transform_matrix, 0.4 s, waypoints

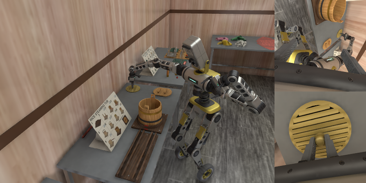R 321 -702 26, 0 0 -100, 61 79 0, 23. L 247 282 415, 17 -68 -71, 17 -69 70, 110. Base. Camera 1234 1122 1117, -41 -77 -50, -87 49 -4
right matrix: -0.791 0.611 0.004 0.321 0.611 0.791 0.000 -0.702 -0.003 0.002 -1.000 0.026; gripper: 0.023
left matrix: 0.971 0.168 0.171 0.247 0.240 -0.693 -0.680 0.282 0.004 0.701 -0.713 0.415; gripper: 0.110
base: 0.000 0.000 0.000

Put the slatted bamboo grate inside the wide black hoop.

right matrix: -0.791 0.612 0.003 0.323 0.612 0.791 -0.001 -0.700 -0.003 0.001 -1.000 0.054; gripper: 0.000
left matrix: 0.971 0.168 0.171 0.247 0.240 -0.693 -0.680 0.282 0.004 0.701 -0.713 0.414
